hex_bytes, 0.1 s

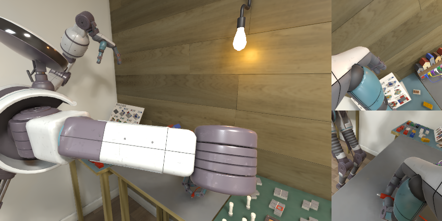R 118 549 662, -16 96 -23, -83 0 56, 0, tips 24 44 133, 27 68 135, 9 56 79. L -358 -78 1107, 0 100 0, -69 0 -73, 119, tips 21 14 152, 30 -130 154, 6 -130 154. Base. Camera 570, 0 22 98, 100 2 0

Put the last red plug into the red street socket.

78887C76E87F7FF630FF2800800800800800800800800800800800800800800800000800800800800800800800800800800800800
